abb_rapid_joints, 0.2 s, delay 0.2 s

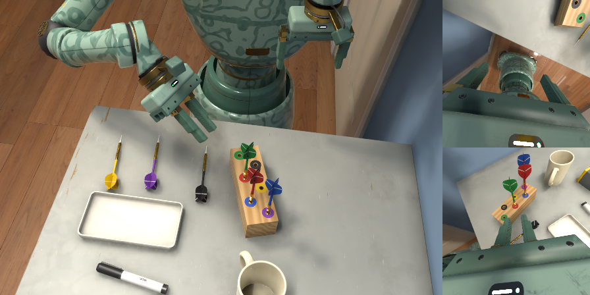R joints 34 45 -22 134 -142 82 -30, 486 -140 141, 46 62 -63, 83 -55 6, 22. L joints 162 11 -131 134 142 -48 96, 340 78 181, 0 0 -100, 0 -100 0, 110. Torso joints 206. Camera 1041 -155 818, -60 5 -80, 5 100 3
T_ROB_R: MoveAbsJ [34.3,45.4,-21.7,133.7,-142.1,82.3,-29.6], vmax, fine, tool0;
T_ROB_R: g_MoveTo 22.1;
T_ROB_L: MoveAbsJ [161.6,10.5,-131.3,134.5,142.0,-48.1,96.1], vmax, fine, tool0;
T_ROB_L: g_MoveTo 110.0;
Set_torso [206.5];

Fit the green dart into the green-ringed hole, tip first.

T_ROB_R: MoveAbsJ [39.9,34.9,-33.7,127.2,-158.2,85.1,-20.7], vmax, fine, tool0;
